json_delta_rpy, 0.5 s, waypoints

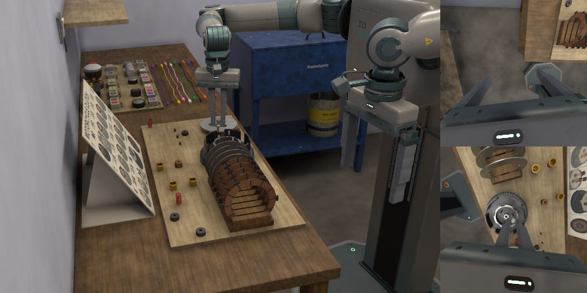R 491 -244 944, 1 0 -100, 84 -54 1, 18. L 455 391 1080, 0 0 -100, 0 -100 0, 128. Base. Camera 1021 976 1552, -36 -81 -46, -91 41 -2

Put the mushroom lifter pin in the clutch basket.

{"right": {"position": {"x": -29.0, "y": 2.8, "z": -31.6}, "rotation": {"roll": 0.1, "pitch": 0.6, "yaw": -7.2}, "grip": 0.00}, "left": {"position": {"x": -0.1, "y": 0.1, "z": 0.0}, "rotation": {"roll": 0.0, "pitch": -0.1, "yaw": 0.0}}, "base": {"forward": 0.0, "left": 0.1, "turn_left": 0.0}}
